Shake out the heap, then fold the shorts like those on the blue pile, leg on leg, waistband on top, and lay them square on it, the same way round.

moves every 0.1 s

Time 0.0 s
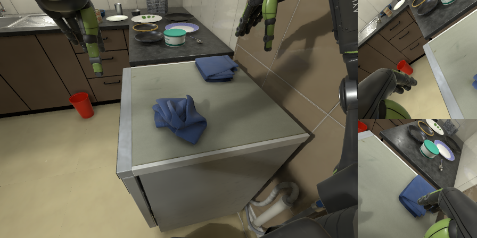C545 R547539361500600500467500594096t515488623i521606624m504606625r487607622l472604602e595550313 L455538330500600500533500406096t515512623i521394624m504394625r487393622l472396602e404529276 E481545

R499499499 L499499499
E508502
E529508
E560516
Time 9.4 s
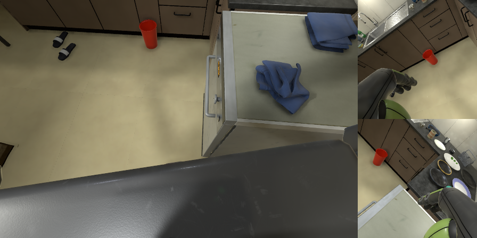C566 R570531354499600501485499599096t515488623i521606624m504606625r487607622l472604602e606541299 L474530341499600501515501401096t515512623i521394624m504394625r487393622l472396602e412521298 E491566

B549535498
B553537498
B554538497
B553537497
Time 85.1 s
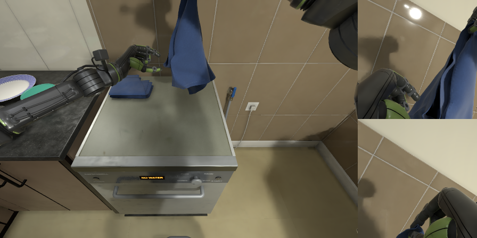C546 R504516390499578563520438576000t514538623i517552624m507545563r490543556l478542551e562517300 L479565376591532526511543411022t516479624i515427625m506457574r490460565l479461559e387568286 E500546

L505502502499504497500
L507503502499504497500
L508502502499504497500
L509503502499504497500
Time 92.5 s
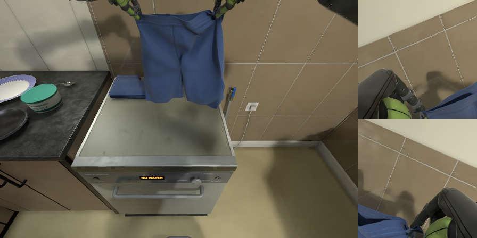C546 R523528374465581547493447585000t514538623i517552624m507545563r490543556l478542551e601530289 L470529373537580547493553416000t515462625i517450625m506455563r490457556l478458551e402499270 E500546

R500499497 L500496498500499501500e500501502
L500498498500500501500
hold
hold
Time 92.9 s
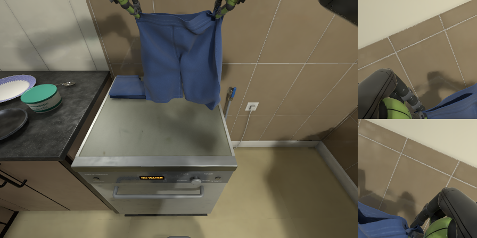C546 R523528373464581547492447584000t514538623i517552624m507545563r490543556l478542551e601531288 L470528373534581548493553415000t515462625i517450625m506455563r490457556l478458551e402500270 E500546

hold
hold
R499499499
L499498499
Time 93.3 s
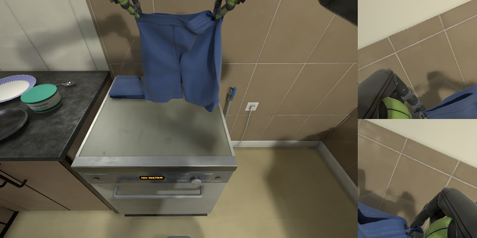C546 R523528373464581547492447584000t514538623i517552624m507545563r490543556l478542551e601531289 L470528373535581548493553416000t515462625i517450625m506455563r490457556l478458551e402500270 E500546

hold
L499499498
hold
hold
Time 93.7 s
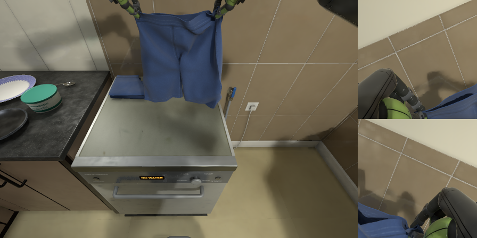C546 R523528373464581547492447584000t514538623i517552624m507545563r490543556l478542551e601531289 L470528373535581548493553416000t515462625i517450625m506455563r490457556l478458551e402500270 E500546

hold
hold
hold
hold
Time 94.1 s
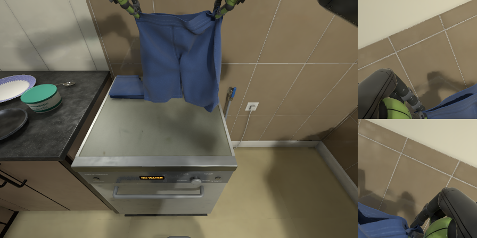C546 R523528373464581547492447584000t514538623i517552624m507545563r490543556l478542551e601531289 L470528373535581548493553416000t514462625i517450625m506455563r490457556l478458551e402500270 E500546

hold
hold
hold
hold
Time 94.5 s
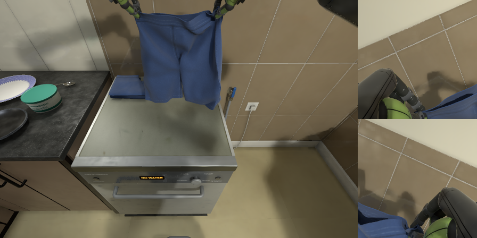C546 R523528373464581547492447584000t514538623i517552624m507545563r490543556l478542551e601531289 L470528373535581548493553416000t514462625i517450625m506455563r490457556l478458551e402500270 E500546

hold
hold
hold
hold
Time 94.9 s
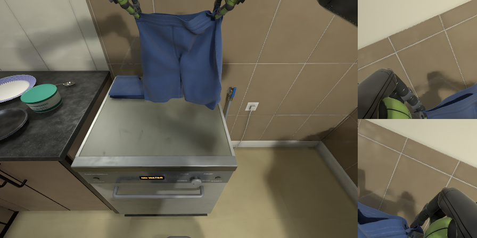C546 R523528373464581547492447584000t514538623i517552624m507545563r490543556l478542551e601531289 L470528373535581548493553416000t514462625i517450625m506455563r490457556l478458551e402500270 E500546

hold
hold
hold
hold
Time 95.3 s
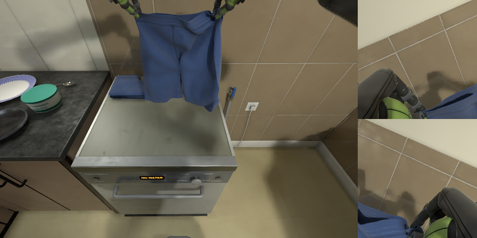C546 R523528373464581547492447584000t514538623i517552624m507545563r490543556l478542551e601531289 L470528373535581548493553416000t514462625i517450625m506455563r490457556l478458551e402500270 E500546

hold
hold
hold
hold
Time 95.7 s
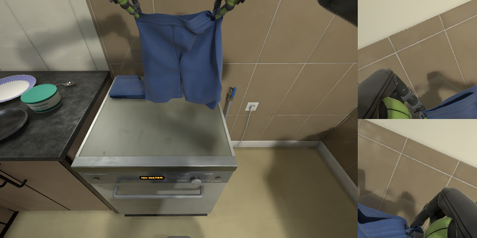C546 R523528373464581547492447584000t514538623i517552624m507545563r490543556l478542551e601531289 L470528373535581548493553416000t514462625i517450625m506455563r490457556l478458551e402500270 E500546

hold
hold
hold
hold
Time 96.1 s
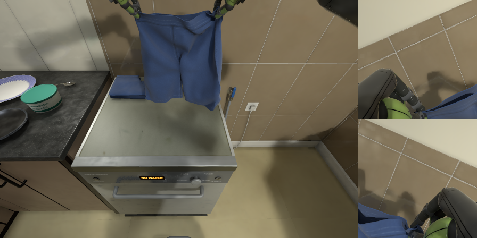C546 R523528373464581547492447584000t514538623i517552624m507545563r490543556l478542551e601531289 L470528373535581548493553416000t514462625i517450625m506455563r490457556l478458551e402500270 E500546

hold
hold
hold
hold
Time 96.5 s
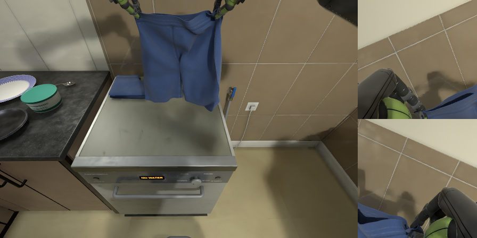C546 R523528373464581547492447584000t514538623i517552624m507545563r490543556l478542551e601531289 L470528373535581548493553416000t514462625i517450625m506455563r490457556l478458551e402500270 E500546

hold
hold
hold
hold
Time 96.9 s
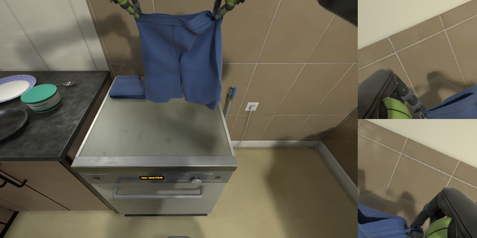C546 R523528373464581547492447584000t514538623i517552624m507545563r490543556l478542551e601531289 L470528373535581548493553416000t514462625i517450625m506455563r490457556l478458551e402500270 E500546

hold
Li508537476
hold
R500498498500500502500
R501498499500499503500 Le497505504
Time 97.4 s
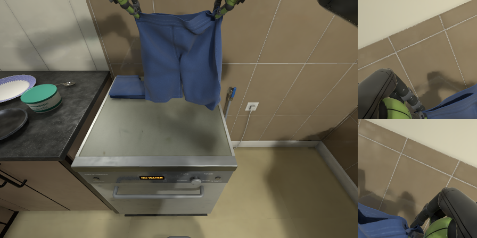C546 R523528373464580547492447584000t514538623i517552624m507545563r490543556l478542551e601531289 L470528373535581548493553416000t514462625i517450625m506455563r490457556l478458551e402500270 E500546

R502499499499497505500 L499499499500500499500
R502499499499496506500 L498499499e494508504
R503499499499495508500 Le494509504
R504499499498494510500 L498499498500501499500
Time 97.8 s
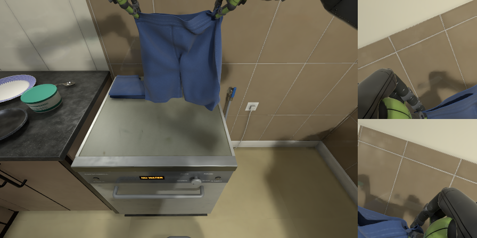C546 R523528373454577544492448585000t514538623i517552624m507545563r490543556l478542551e604534288 L469528373535581547493553415000t514462625i517450625m506455563r490457556l478458551e400503272 E500546

R504500500498493511500 L498498499e495507504
R504500500498493511500 L498498499e495508505
R504500499498494511500 Le495508504
R503499499498494511500 L498499498500500499500
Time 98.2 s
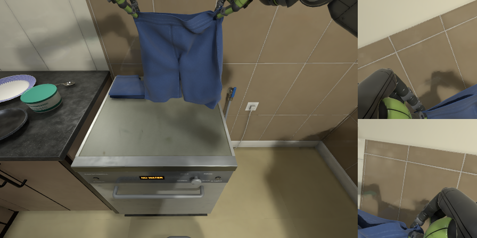C546 R525528373438570536492449586000t514538623i517552624m507545563r490543556l478542551e607539287 L469528373536580547493553415000t514462625i517450625m506455563r490457556l478458551e397506273 E500546

R502500499499494509500 L498499498500501499500e495507504
R502500499499495508500 Le495508504
R502499499499497506500 L498499499
R502499499499498504500
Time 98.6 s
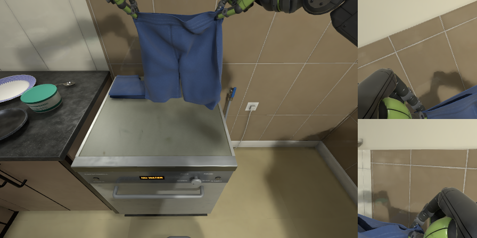C546 R525528373429563530492450586000t514538623i517552624m507545563r490543556l478542551e608543286 L468528373538580547492553415000t514462625i517450625m506455563r490457556l478458551e395508274 E500546

R501498499500498502500
R500499499500499501500i507468480
hold
hold
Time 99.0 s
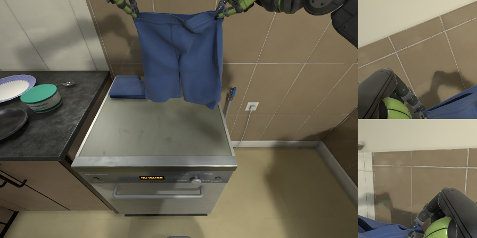C546 R525528374426561528492450586000t514538623i517552624m507545563r490543556l478542551e608544287 L468528373538580547492553415000t514462625i517450625m506455563r490457556l478458551e395508274 E500546

hold
hold
hold
hold
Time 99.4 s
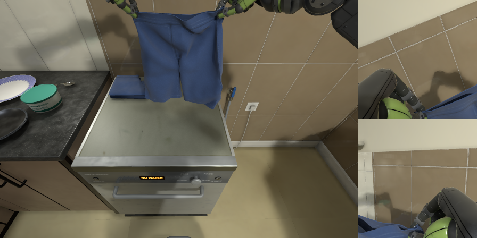C546 R525528374426561528492450586000t514538623i517552624m507545563r490543556l478542551e608544287 L468528373538580547492553415000t514462625i517450625m506455563r490457556l478458551e395508274 E500546

hold
hold
hold
hold
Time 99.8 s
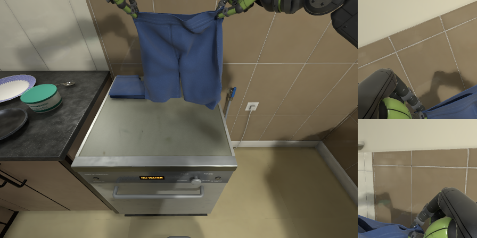C546 R525528374426561528492450586000t514538623i517552624m507545563r490543556l478542551e608544287 L468528373538580547492553415000t514462625i517450625m506455563r490457556l478458551e395508274 E500546

hold
hold
hold
hold
R500472511 L499472511
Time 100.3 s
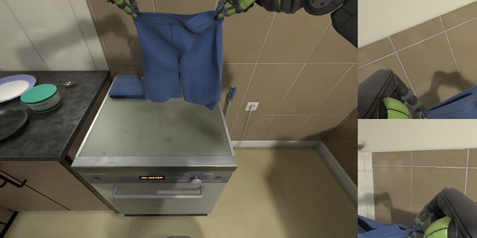C546 R525528374426561528492450586000t514538623i517552624m507545563r490543556l478542551e608544287 L468528373538580547492553415000t514462625i517450625m506455563r490457556l478458551e395508274 E500546

R500455518 L499455518
R500488497 L500488497
R500539470e527515478 L499540470
R501538470 L500537470501500499500
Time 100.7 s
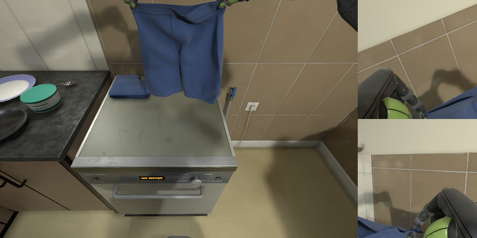C546 R525526372426562528492450586000t514538623i517552624m507545563r490543556l478542551e608543285 L468526372537580547492553415000t514462625i517450625m506455563r490457556l478458551e395508272 E500546

R501486502 L500485503e504503507
R499451531 L499451531
R498484514 L499485514
R499538478e524514480 L499538478
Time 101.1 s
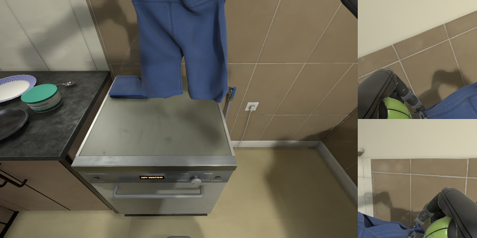C546 R525519377426561528491450586000t514538623i517552624m507545563r490543556l478542551e604540290 L468519376538580547493553416000t514462625i517450625m506455563r490457556l478458551e398508276 E500546

R501539469 L500538470e479512489
R501485499 L501484500e504502507
R500450528 L500450529
R499484513 L499485514
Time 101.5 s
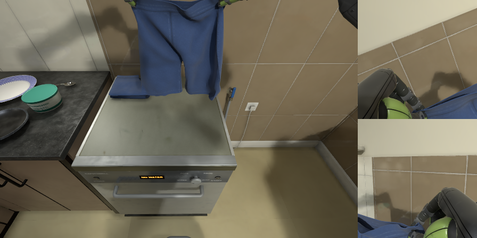C546 R525518377426561529492450586000t514538623i517552624m507545563r490543556l478542551e604540291 L468518376538579548493554416000t515462625i517450625m506455563r490457556l478458551e397509278 E500546

R499539480 L499539481
R501543473 L499542473t506459477
R501509491 L501508492i508537476e499501499
R500491507 L500490508
